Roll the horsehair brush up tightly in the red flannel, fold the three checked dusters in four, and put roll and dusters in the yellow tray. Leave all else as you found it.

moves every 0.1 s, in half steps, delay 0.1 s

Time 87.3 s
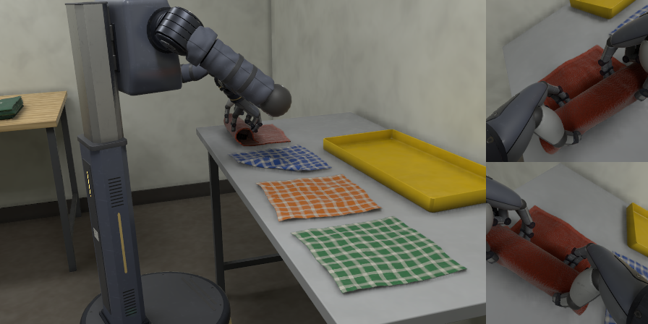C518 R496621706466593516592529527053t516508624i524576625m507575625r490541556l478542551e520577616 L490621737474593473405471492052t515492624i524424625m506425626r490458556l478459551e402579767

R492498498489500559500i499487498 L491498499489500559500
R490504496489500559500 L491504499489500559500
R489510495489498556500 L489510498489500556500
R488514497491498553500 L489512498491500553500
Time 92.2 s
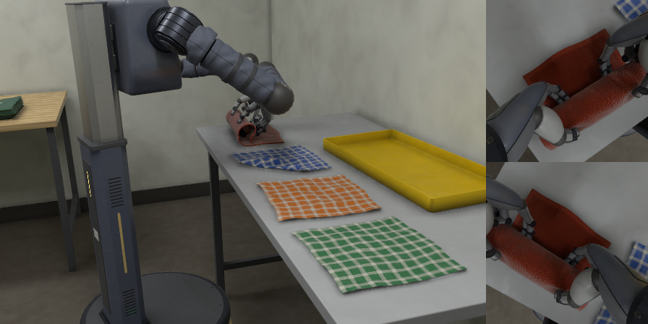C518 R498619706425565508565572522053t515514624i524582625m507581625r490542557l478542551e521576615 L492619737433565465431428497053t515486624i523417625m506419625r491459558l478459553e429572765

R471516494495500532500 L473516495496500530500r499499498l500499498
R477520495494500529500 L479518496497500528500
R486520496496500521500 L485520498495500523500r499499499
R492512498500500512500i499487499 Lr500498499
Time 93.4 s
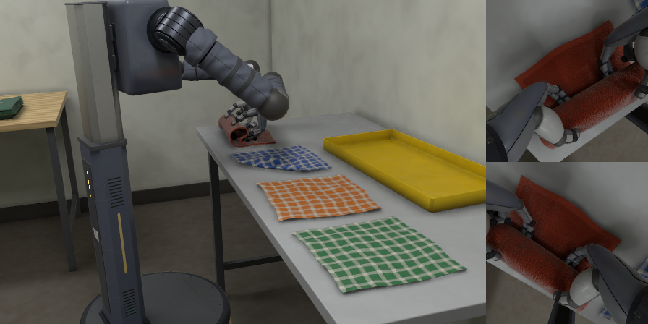C518 R493622705413550506550584520052t517511625i523579626m506577625r490543556l478542551e518579616 L488622737432565466432427497055t514488624i524417625m506418625r490458558l479460553e425573766

R497504498500500500500 L507490500509500451500t501511500i500491500m500490500r500501504e430500525
L503494499504500474500t500509500i500495500m500494500l500501504
Lt500504500m500498500r500500502l500500502
Lt500499500l500500501
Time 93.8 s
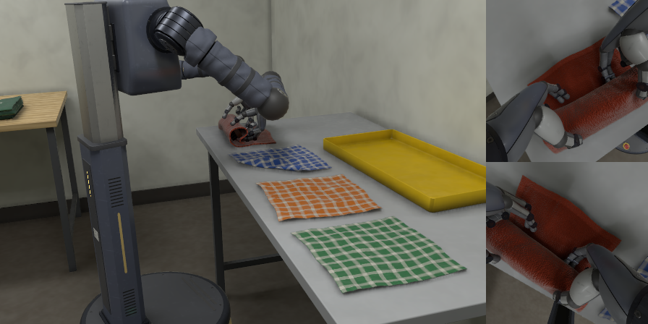C518 R493622705414550506550584520052t516512625i523580625m506578625r490543556l478542551e518579616 L489621737448580469417444495076t515500624i524409625m506409625r490459563l479461559e416573769

Lr500500502
R501502498503500483500t500524496i500490499m500492498 L500500500499500497500r500500502
R507496500509500447500t499512499i500497500m499500500r500499502l500500501 L502504501502500489500
R515492502512502430500t499498500i500507500m500509500r500498506l500499504e520478491 L504504500503500488500r500501501
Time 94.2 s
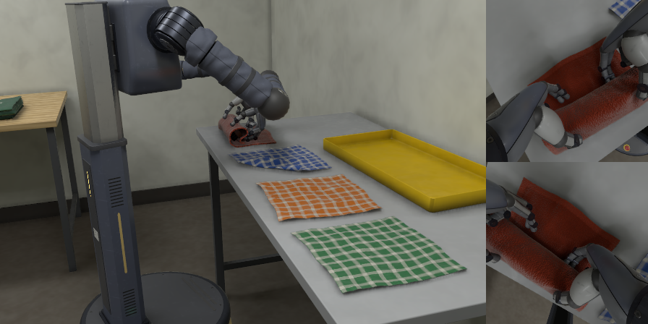C518 R494622705424565507564573523053t515512625i524580625m507579625r490543556l478542551e519578615 L489622737451581469415447494074t515498624i524409625m506409625r490459565l479461560e414574769

R520494503511502444500t500491500i500511500m500512500r500497507l501498505 L511500502r500501501
R521500504507500466500t500490500i500511500m500512500r500499507 L518500504
R526500504502500485500t499492500i500506500m500506501l500500502 L526502504
R529498506t500497500i500501500r500500502l500500502 L527500505
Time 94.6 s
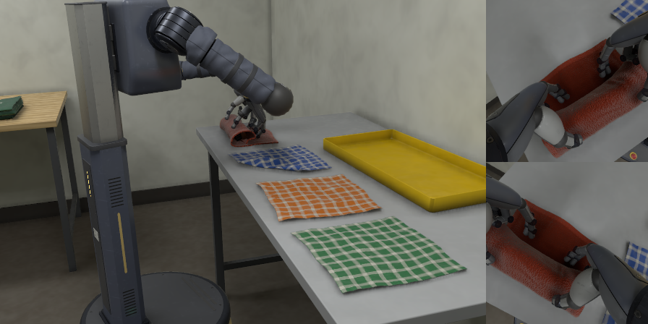C518 R500622706445583512582551526076t515501625i524592626m506592625r490540565l478540557e522576615 L494622738453583469414449494074t515498624i524409625m506409625r490460566l479461560e416574768

R527500505t500501500m500499500r500500501 L527498505
R524500503501500503500r500500501 L526498504
R524498503l500500501 L524498503499500502500
R521490504501500503500t500504500 L517492503t500498500
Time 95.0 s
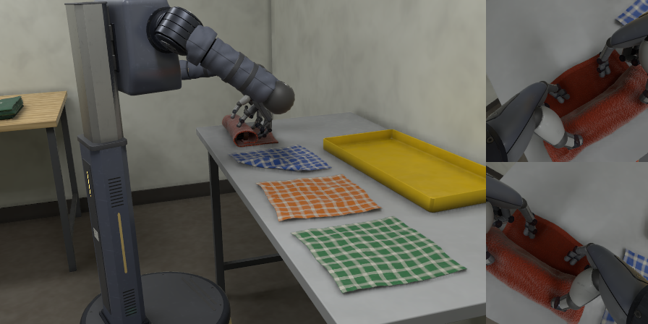C518 R505622707444582512582552526076t515500624i524591626m506591625r490540566l478540558e522574614 L499622739452582469414449494076t515499624i524409625m506409625r490460566l479461560e422573767

R512476503498500503500 L511478502501500503500t499497500
R504472500499500502500l501499501 L505472503501500503500
Rt499500500 Lt500499500
Rt500499500 L498496499
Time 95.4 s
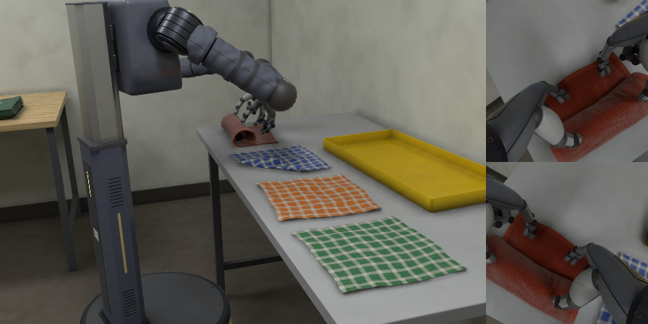C518 R506617707443581511581553525072t515504624i524591626m506591625r490540566l479539559e524573615 L500617739451582469415447494073t515497624i524409625m506409625r490460566l479461560e424572767

R500500500t500499500
L500500500
R489496498501500491500t500492500i500507500m500508500 L489496498501498491500t500508500i500493500m500493500
R468488495504500470500t500490500i500509500m500510500 L468488495504498470500t500510500i500491500m500491500
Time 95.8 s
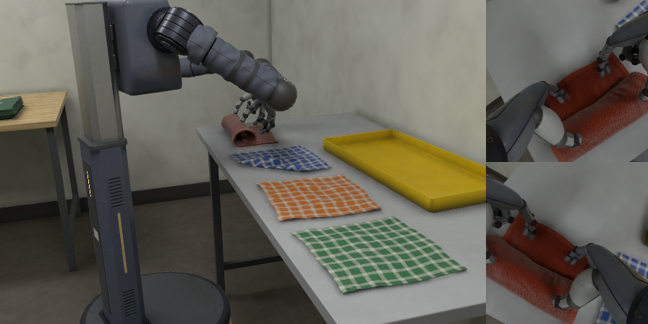C518 R505617707448584512584548526081t515499625i524595626m506595625r490540566l479539559e524573615 L499617739456584469412452493081t515501624i524405626m507405626r490460566l479461560e422572768

R449484492509498451500m500508500 L447484491509500451500
R441484489512498442500 L439484488512498442500
R447492491512500439500e488510535 L448492489512498439500
R466506493512500442500 L468506492511500441500
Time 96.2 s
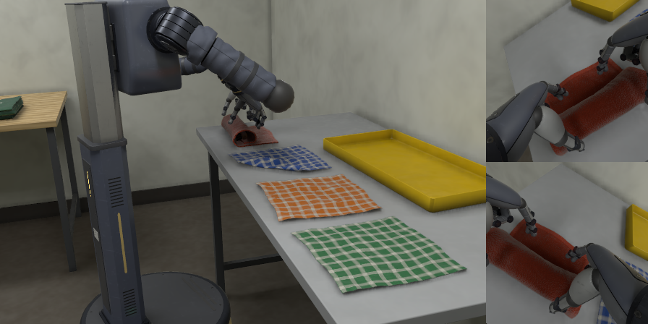C518 R496615705483597518595512529092t515493624i524600625m506600625r490540566l479539559e522575620 L489615737491597477401489490092t515507624i524400625m507400625r490460566l479461560e394573772

R485516498511500448500 L484518495509500447500
R494522499507500458500 L492522498507500458500
R497518501506500471500 L497518498506502471500
R498508499504500486500
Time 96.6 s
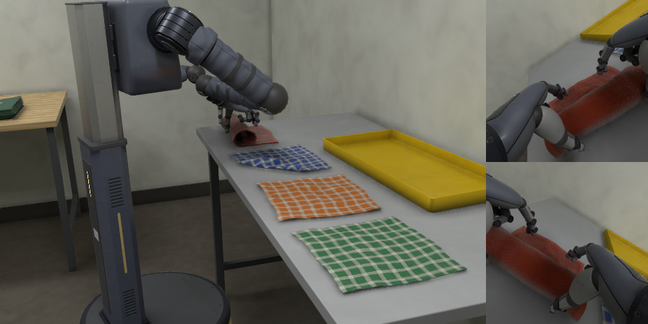C518 R495619705514596525594479528092t515493624i524600625m506600625r490540566l479539559e518578625 L488618736523596482403521491092t515507624i524400625m507400625r490460566l479461560e377574768

hold
hold
R502500501
hold
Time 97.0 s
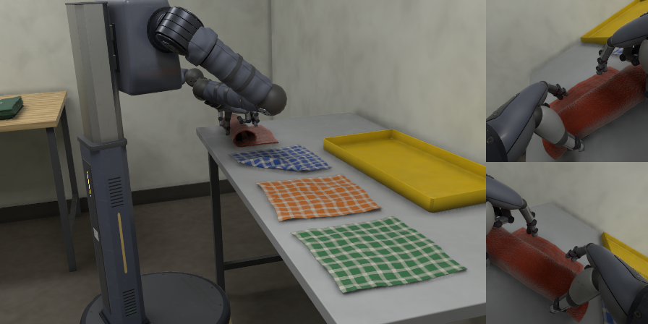C518 R495619705515596525593477528092t515493624i524600626m506600625r490540566l479539559e517578625 L489619737524596483403522491092t515507624i524400625m507400625r490460566l479461560e377574768

R500500500t500503500i500497500m500497500 Lt500496500i500504500m500503500
R504506500500500504500t500512500i500489500m500488500 L504508500498500503500t500487500i500512500m500511500
R509514501499502509500i500489500m500488500 L511514502498500508500i500512500m500512500
R512518500498502511500t500510500i500490500m500488500e505496491 L513518501498502511500t500488500i500511500m500512500
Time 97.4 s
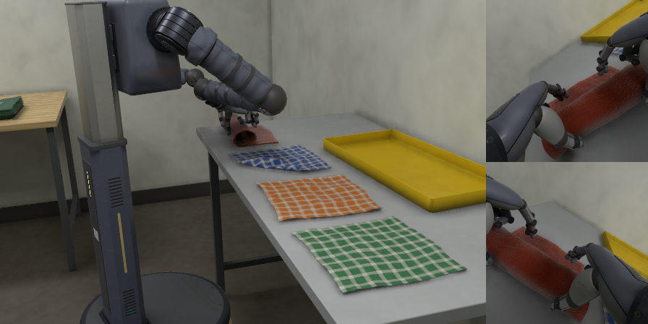C518 R496620705513596525594480528073t515503625i524591626m506591625r490540566l479539559e518578624 L489620737521596482402520491072t515497624i524410625m506409625r490460566l479461560e379574768

R511518502498502511500t500511500i500489500m500488500 L512518503499502509500t500488500i500512500m500512500
Rt500511500i500489500m500488500 L508510502499502506500t500487500i500512500m500512500
R503504499499500502500t500510500i500489500m500488500 Lt500489500i500512500m500512500
R500500500t500509500i500488500m500489500 Lt500490500i500505500m500511500
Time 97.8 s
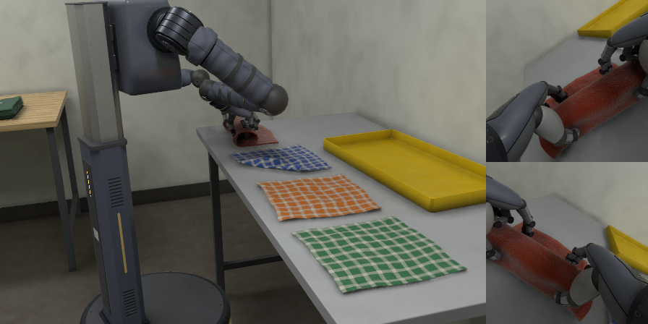C518 R497623705508597523595486527046t515515625i524576626m506575626r490540566l479539559e518578623 L491623737516597480401515493045t515484625i524424626m506425626r490460566l479461560e382575769

Rt500510500i500494500m500495500 Lt500491500i500506500m500505500
Ri500494500m500496500 Lt500502500i500506500m500505500
Rt500508499i500494499m500495499r500500499 Lm500502499
Rt501517497i499488498m500489497r500500497l500500498 Lt501490498i499506499m500506498r500500499
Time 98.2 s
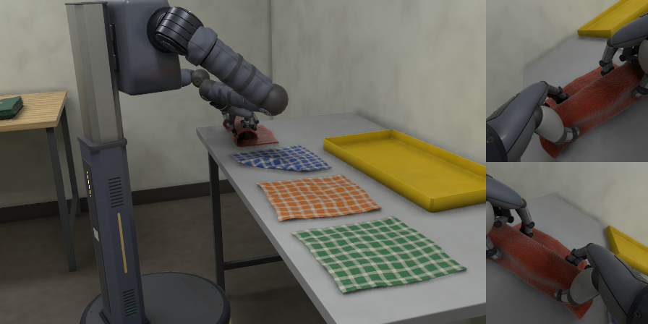C518 R497623705508597524595485527044t514515625i524574626m506573626r490540566l479539559e518578623 L491623737516597481401515492045t515487625i524427626m507428626r490460566l479461560e382575769

Rt502525494i498484496m499485495 Lt501479497i499508498m499509497r500500497l500500497
Rr500500497l501500497 Lt501472494i499511497m499511496l501500497
Rr500500497 Lr500500497
Rl501501497 L500500500r500500497l501499498
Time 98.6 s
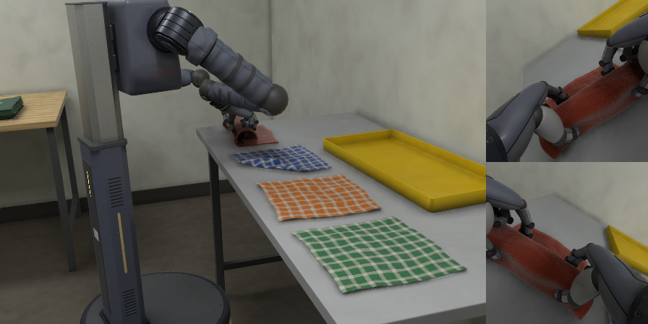C518 R497623705508597524595485527042t514514625i524572626m506570625r490540562l479539556e518578623 L491623737516597480401515493042t515485624i524427625m506428625r490460563l479461557e382575769

Rm500488496r500500497 Lt502475495l501500498
Rl500500498 Lr500500497l500500498
Rr500501497l500500498 Lr500500497l500500498
Rl500500498 Lm500512497l500500498
R498500499499500502500r500501498l500501498 Lr500499498l500499498
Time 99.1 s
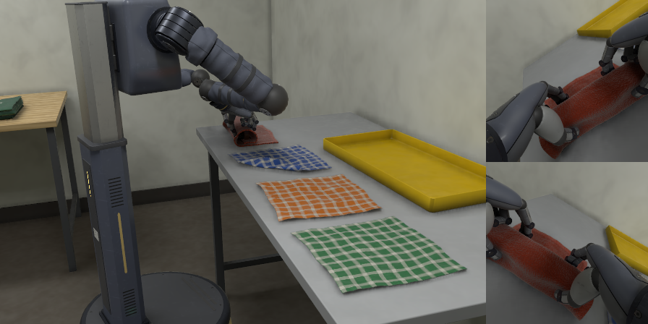C518 R497623705508597524595485527042t515514625i524572626m506570625r490541558l479540553e518578623 L491623737516597481401515493042t515485625i524427625m506428625r491460559l479460553e382575769

R495496497498500515500r500501498 L496496500499500513500l500499498
R490492496496500530500l500501499 L489492498496500530500r499499498
R492492498491500541500r499501499l500501499 L491490499493498542500r499499499l500499499
R494492499491498549500r499501499e514490478 L494492499491500549500m499512496l500499499
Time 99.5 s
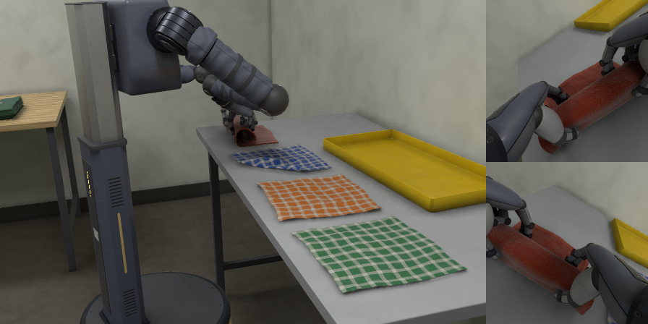C518 R494621705485597519596510527042t515514625i524572626m506570625r490542556l478541551e519578620 L488621737492597477401490492042t515485625i524427625m507428626r490459557l478459552e389574771

R495496497491498553500e513488475 L494494499491500553500r500498499
R494498499489500556500r500501499 L494496499489500556500t502474494
R492502498490500558500 L494500499489500556500
R490506496490500558500 L492506498490500558500
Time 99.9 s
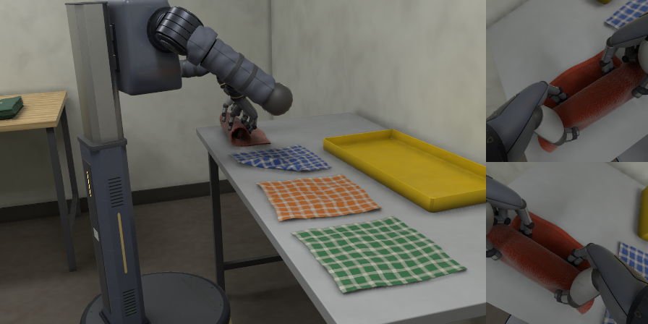C518 R492621704450586513585545526042t515514625i524572626m506570625r490543556l478541551e521576615 L485621736458586470411455494042t515484624i524427625m506428625r490457556l478458551e407573771

R490512496490500555500 L492512498492500556500
R491514499491500553500 L493516500492500551500
R491516499492500547500 L493516500492500544500
R491514499495500539500 L493514500493500538500
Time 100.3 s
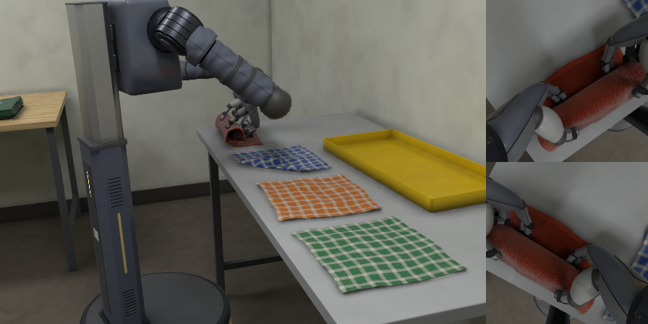C518 R489623704419558508558579521042t515514625i524572626m506570625r490543556l478541551e519579614 L482623736427558464438421499042t515484624i524427625m506428625r490457556l478458551e422573767

R494508499497498524500 L494508499495502523500
hold
R498502499499500502500 L497504498502500501500t502474495
L498504499
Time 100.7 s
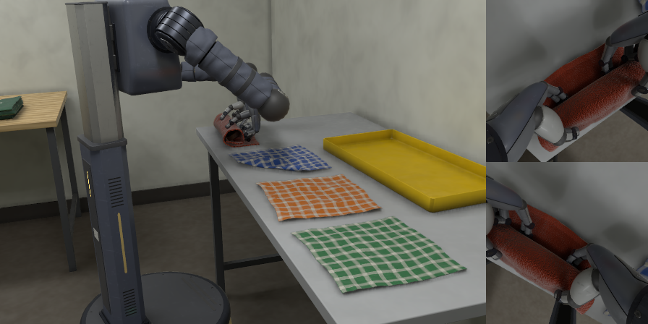C518 R488623704415552507552583520042t515514625i524571625m506570625r490543556l478541551e518580614 L482623735423553464444417500042t515485624i524427625m506429625r490457556l478458551e427573765

R498502499
R498502499499500497500i499487497 L500502500500500496500i499511498
R504494500503500472500t501519497i499494499m500495498r500500502l500500501 L506496501504500470500t502482497i499505499m500505498r500500502l500500501
R511486502507500446500t500503500i500507501m500509501r500499504l501499503 L512488503511500441500t501498500i500493500m500492500r500503503l501503503e424496533
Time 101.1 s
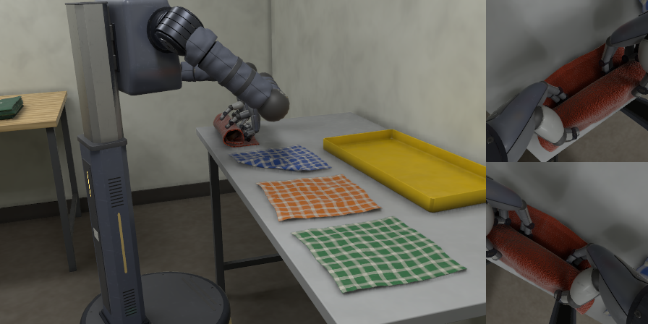C518 R489623704420559508560578521042t515514625i524572625m506570625r490543556l478542551e519579614 L483623735428560465437423499042t515485625i524427625m506428625r490457556l478458551e423573766

R517486503510500445500t500491500i500517500m500519500r500498508l501498507 L517486503511498441500t500510500i500483500m500482500r500502505l501502507
R518492504508500456500t500487500i500518500m500520500r500499505l500498505e512484503 L520492503507498455500t500514500i500483500m500481500r500501504l500501504
R521500504504500474500t500486499i500514499m500514499 L521500504504500474500t500514500i500488500r500500503l500500503
R520502503t500494499i500505499m500505499r500500502l500500502 L520502503t500507500i500496500m500496500r500500502l500500502
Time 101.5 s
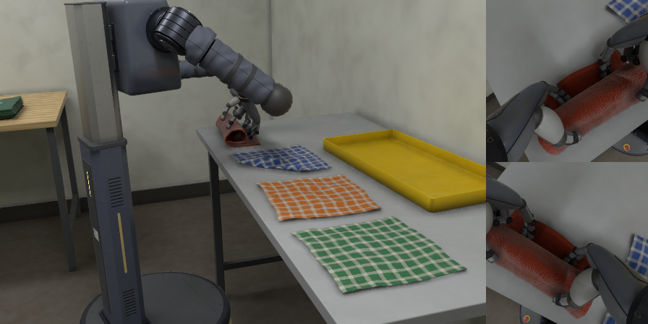C518 R493622705443582512581553525072t515503625i524591626m507590625r490541563l478539557e521576615 L487622736452582469415448495073t515497625i524409626m506409626r490459562l478460557e412573770

R515502502t500499500 L515502502t500501500r500500502
R515498502i500499500m500499500r500500502 L513498501i500501500m500501500r500500502l500500502
R511488502r500500502l501500501 L511488502r500500502
R507480500t500501500 L508480502t500499500r500500502
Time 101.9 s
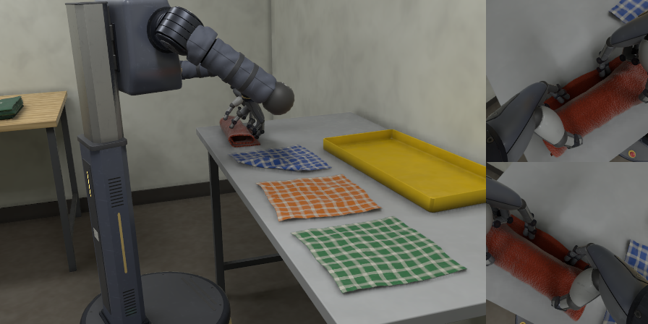C518 R497622705443582512581553524074t515502624i524591625m507591625r490541565l478539559e522575615 L491621737452582469414449495074t515498625i524409626m506409626r490459564l478461559e415573770

R504484500r500499501 L504484500r500500502l501500501
hold
hold
hold
R488488497504500479500t500493500i500507500m500508500 L489490498504500479500t500508500i500491500m500491500
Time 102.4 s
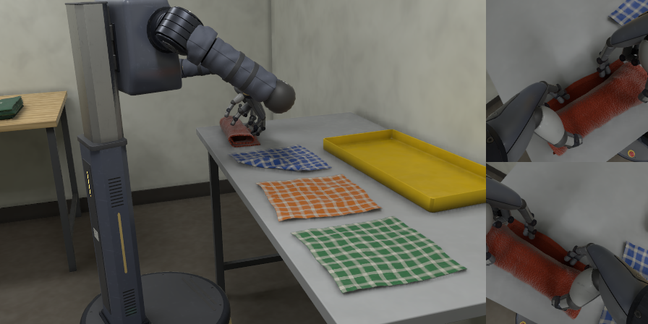C518 R497620705443582512581553525073t515503624i524591625m507591625r490540566l479539559e523574615 L491619737452582469414449495074t515498625i524409626m506409625r490459566l479461560e416572770

R478478494507500458500t500489500i500510500m500511500 L479478496507500458500t500510500i500490500m500490500
R469474493510500445500t500491500 L469474493509502447500
R468480495511502441500e492502540 L471480494508502444500
R479494496510502442500e489504545 L480496495508500444500m500499500
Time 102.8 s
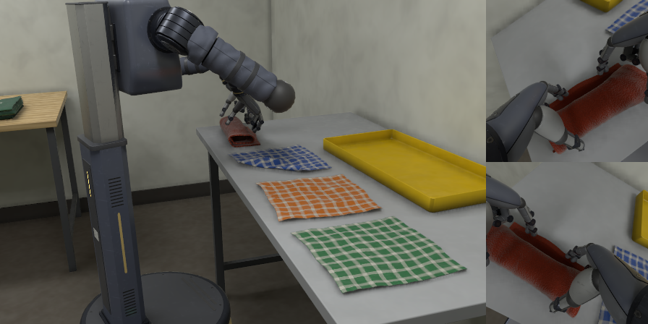C518 R494616704472595517594523527094t515492624i524601625m507601625r490540566l479539559e522574620 L488616736480595475403478493093t515507624i524399626m506400626r490459566l479461560e395571773

R489510498509500447500e484510542 L488510497509500447500
R494518499508500456500e483512532 L492518498508500456500
R496518500507500466500e485510524 L497518498505500465500
R497512501504500482500 L498512499502500482500
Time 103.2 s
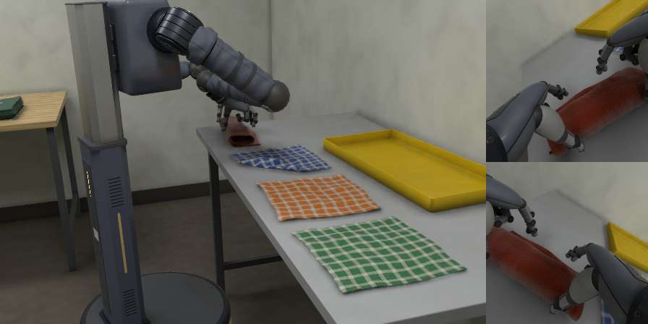C518 R492618704508597523595486526094t515492624i524601625m507601625r490540566l479539559e518576627 L487618736516597481401515493093t515507624i524399626m506399626r490459566l479461560e378571770

L500506500500500496500
hold
L501500498500500500500
hold
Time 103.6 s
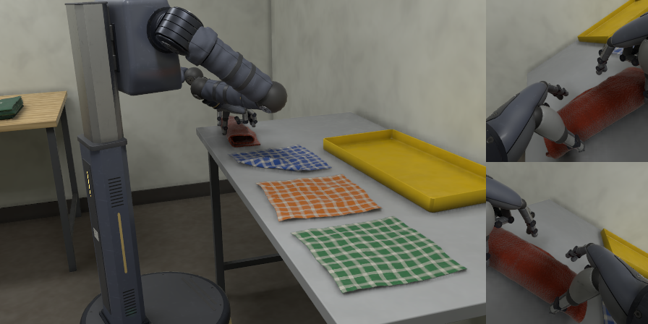C518 R492619704513596525595480526094t515492624i524601625m507601625r490540566l479539559e518577628 L487619736521596482402520493093t515507624i524399626m506399626r490459566l479461560e377572770

R500500500t500504500i500495500m500495500 L500500500t500497500i500504500m500504500
R503506499498500503500t500511500i500488500m500487500 L502508501500500504500t500489500i500511500m500511500
R507514500498500508500t500511500i500488500 L504514500499500509500t500489500i500511500m500511500
R507518500498500511500t500510500i500489500m500488501 L507518500498500511500t500490500i500510500m500511500
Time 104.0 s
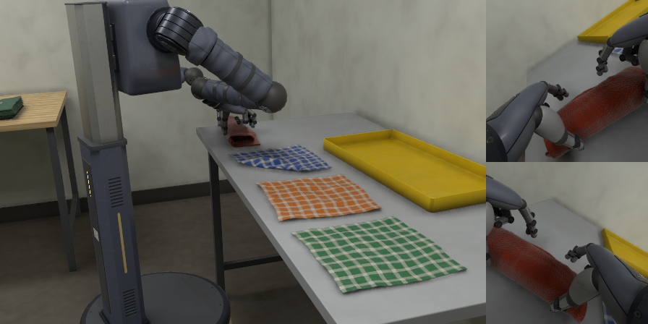C518 R493620704511596524595482526078t515500625i524592625m507593625r490540566l479539559e518577627 L487620736519596481402518493079t515500625i524407626m506406626r490459566l479461560e379572770

R506518501498500511500t500510500i500488500m500488500 L507516500498500511500t500490500i500510500m500512500
R503510499t500511500i500488500m500488500 L502510501t500489500i500510500m500512500
Rt500510500i500488500m500488500 L500502500t500490500i500510500m500512500
Rt500509500i500489500m500489500 Lt500491500i500511500m500512500
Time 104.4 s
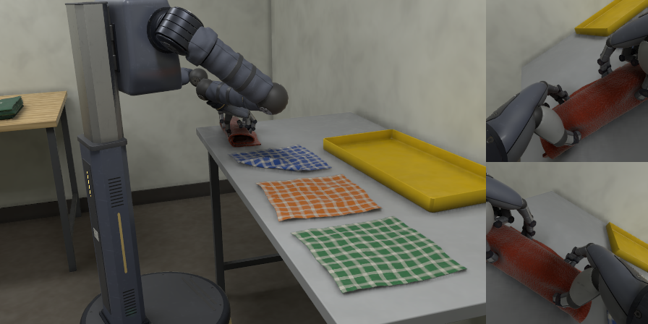C518 R494623704506597523596488526054t515510625i524579626m506578625r490540566l479539559e518577625 L488623736513597480401512493055t515490625i524419626m506421626r490459566l479461560e381573770

Rt500498500i500494500m500495500 Lt500496500i500511500m500506500
Rt500499499i500498499m500498499 Lt500502499i500503499m500507499
Rt500509499i499494499m500495498r500500499 Lt500493499i499505499m500505498r500500499l500500499
Rt501519498i499491498m499492497r500500497l500500497 Lt501483498i499508498m500509497r500500497l500500497
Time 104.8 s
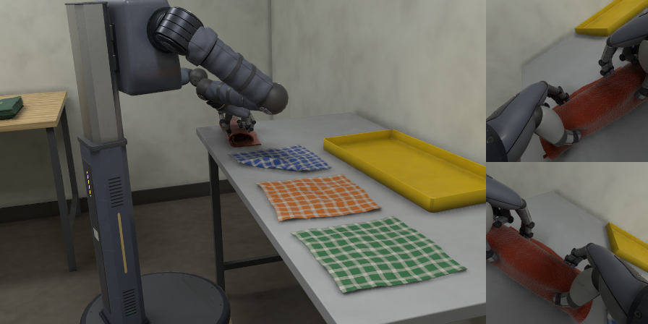C518 R494623704506597523596488526052t515507624i524576626m507573625r490540566l479539559e518577625 L488622736513597480401512493053t515493625i524424626m506426626r490459566l479461560e381573770

Rt501525497i498488498m499489497 Lt501474497i499512498m499511496
Rt501525497i499487498m499489497r500500497 Li499512498m499512497r500500497l501500497
Rm500489497r500500497l501501498 Lt501475497i499512498r500500497l501499497
Rm500489497l501501498 Lm500512497
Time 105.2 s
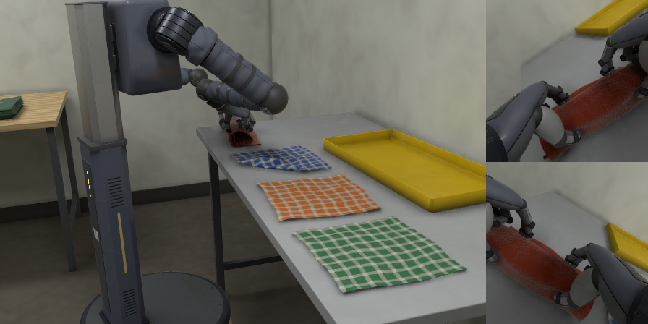C518 R494623704506597523596488526048t515510624i524574626m506571625r490540562l479540556e518577625 L488623736513597480401512493050t515491624i524425625m506428625r490459562l479460556e381573770

Rt501525496i498487497m500489497r500500497l501501498 Li499512498r500500497l500500498
Rr500500497l500500498 Lt501474496r500500497l500500498
R499500502500498504500i498487497m500489497l500500498 L497500501498500503500l500500498
R493496500497498517500r500501497l500500498 L490496501497498517500r500499497l500499498
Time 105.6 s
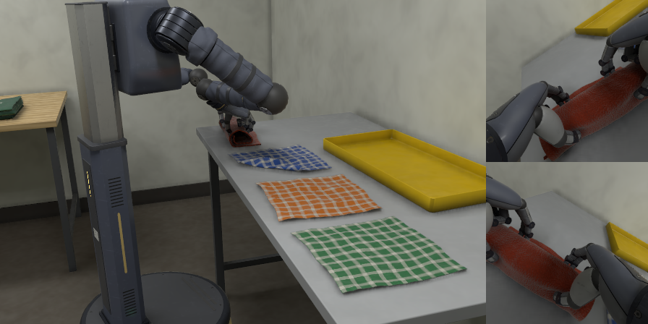C518 R493623704504597523596489527047t515510624i524574625m506571625r490540559l479540553e519577625 L488623736512597480401511493050t515491624i524425625m507428625r491460559l479460553e381573770

R487492502495496532500l500501498e511492486 L486492501495496532500m499512496l500499498
R489492503492496544500e515488479 L485490502492496544500i498513497
R492490505490494550500r499501499e515488476 L486490503490496550500r499499499l500499499
R492492505488494554500l500501499e510490476 L485492505489494556500
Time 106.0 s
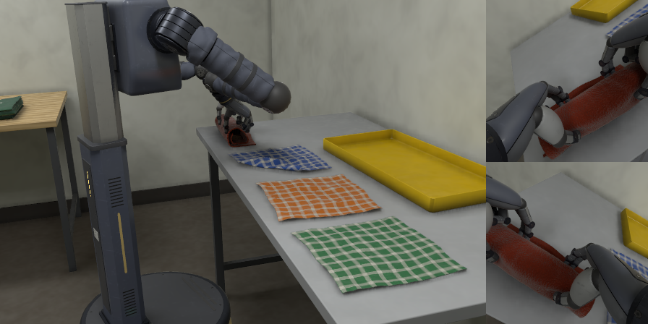C518 R490621705474595516593520529047t515510624i524574625m506571625r490541557l479541551e521575621 L483621736484595474402481490049t515491624i524426625m506428625r490459556l478459551e391572773

R491496504488494558500i499487498r500502499e507494481 L482496506488494558500i499512498r499498499
R490502505487494560500e504498486 L482500506488494558500
R488508504485494559500 L481506505487494560500
R488510504487494555500t501525496i498486497m500488496 L482510506486494557500
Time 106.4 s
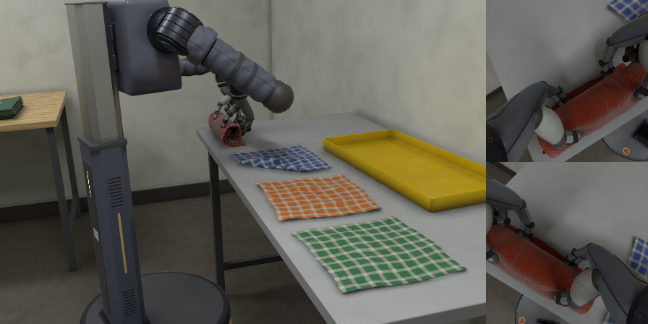C518 R486621706435576505574561529047t515511624i524574626m506571625r490543556l478542551e522575618 L478620737447576464421440490049t515491624i524426625m506428625r490457556l478458551e406572772

R488514504486494553500 L482514503486496553500
R490514505488494547500 L485514502486496545500
R491512504490496539500 L486514503489496538500
R493508500494498522500 L490508501494498522500
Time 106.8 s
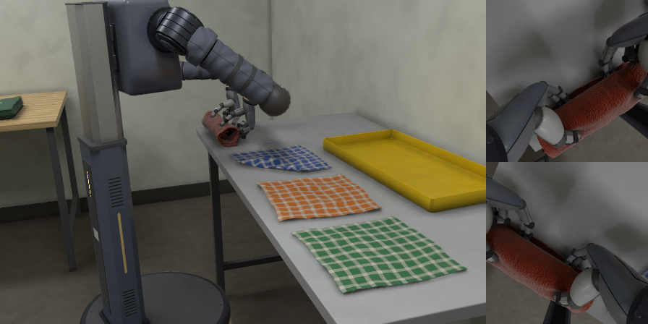C518 R483623706413549497547585524047t516511624i524574626m506571625r490543556l478542550e519578621 L473622737426549455447415495049t515491624i524426625m506428625r490457556l478458551e417573769

R497502501
hold
hold
hold
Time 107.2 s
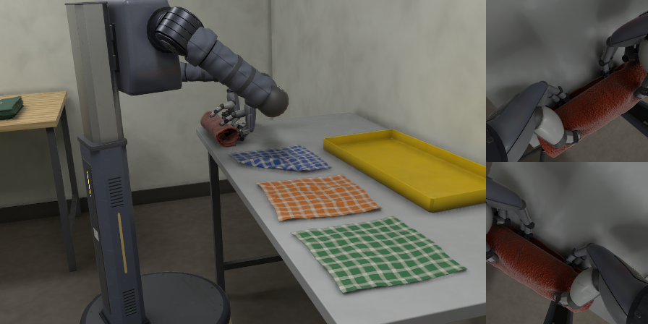C518 R482623706412546496544587523047t515511624i524574626m506571625r490543556l478542550e518578621 L473623737424547454449414495049t515491624i524426625m506428625r490457556l478458551e418573769

L504496500507500476500t501475497m500511497
R500502500 L506490501515500453500t501483499i499504500m500503499r500501502l500501501
L504486500517500445500t501497500i500492500m500490500r500501503l501502506
R497502498m500489497 L504488500516500447500t500505500i500485500m500483500r500502509l500501506
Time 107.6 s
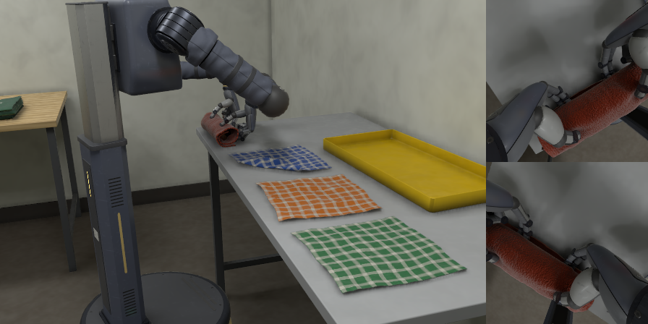C518 R482623706412547496545586523046t516511624i524573625m506570625r490543556l478542550e518578621 L474621738444573461425435488055t515492624i524421626m506421626r490458558l478460554e407572772

L506494501509500466500t500507500i500485499m500484499r500501505l500501504
L502502501503500488500t500506500l500500502
Lt500503500i500497500m500497500r500500502l500500502
hold
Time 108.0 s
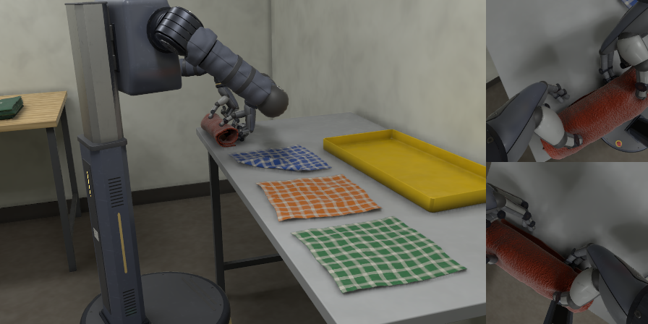C518 R482623706412547496545586523046t516510624i524573625m506570625r490543556l478542550e518578621 L475621738451579463419444486076t515500624i524408625m506409625r490459563l478460557e401571773

R500498500503500495500 Li500501500r500500502l501500501
R503492502511500467500t500518498i499494499m500496498r500499502l500499501 L500500500499500497500t500498500r500500502
R511486502518500441500t499503500i500507500m500510500r500498507l501498505 L504502500500500496500l501501501
R518486504518500441500t499493500i500516500m500519500r500498506l501498508 L511502502t499497500r500501501
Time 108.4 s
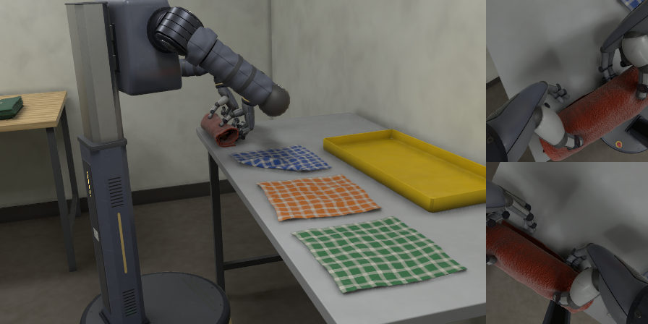C518 R484622707425566500563572529048t516511624i523575626m506573625r490541558l478541552e520576620 L476622738453580463418445486076t516500624i524409625m506409626r490459566l479460559e400571773

R522492506513500456500t499491500i500517500m500520500l501498506 L516502505500500500500t499496500
R524500507506500478500t499491500m500513500r500500502l500499504 L521502508
R524502507501500494500t499495500i500504500m500504500r500500502e508488502 L524502507
R526502507 L525500506t499496501
